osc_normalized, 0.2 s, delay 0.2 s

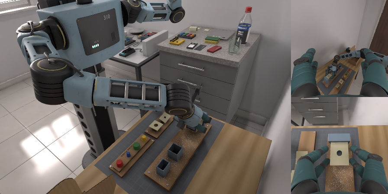R 568 -24 66, 1 57 -82, 100 -1 0, 51, tips 18 -34 131, 19 33 131, -19 33 131, -19 -33 131. L 343 117 514, 60 -79 -9, -80 -61 4, 112, tips 19 66 131, 19 -66 131, -19 -66 131, -19 66 131. Base. Camera 748 -482 534, -53 61 -59, 79 61 -7

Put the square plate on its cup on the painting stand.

[0.002, -0.010, 0.077, 0.000, 0.000, 0.000, 0.04, 0.000, 0.000, 0.000, 0.000, 0.000, 0.000, 0.000, 0.000, 0.000, 0.000, 0.000, 0.000, 0.000, 0.000, 0.000, 0.000, 0.000, 0.000, -1.00, 0.000, 0.000, 0.000, 0.000, 0.000, 0.000, 0.000, 0.000, 0.000, 0.000, 0.000, 0.000, 0.000, 0.000, 0.000]
